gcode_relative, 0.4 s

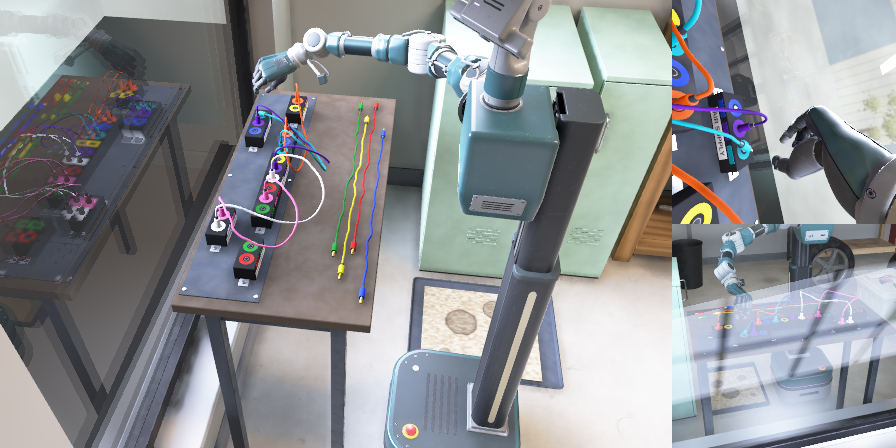R 675 -510 128, 51 -22 -83, 69 69 24, 12, tips 14 28 125, 15 65 125, 6 44 74, -10 40 66, -22 40 59. Base. Camera 196 1061 1120, 12 -72 -69, -99 -16 0

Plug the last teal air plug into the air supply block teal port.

G91 G1 X0.5 Y0.2 Z-29.3 A-1.2 B-3.2 C6.8 S11.7
